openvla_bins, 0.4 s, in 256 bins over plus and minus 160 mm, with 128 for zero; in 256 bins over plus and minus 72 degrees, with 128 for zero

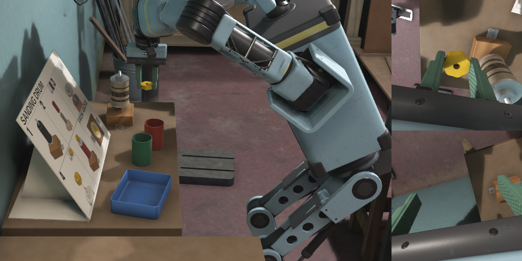R -44 -354 2021, -4 88 47, -1 47 -88, 110. L -143 -135 1912, -4 88 47, -100 -4 0, 34. Camera 929, 4 -88 -47

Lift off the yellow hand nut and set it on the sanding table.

128 128 128 128 128 128 255 142 187 151 127 143 137 55
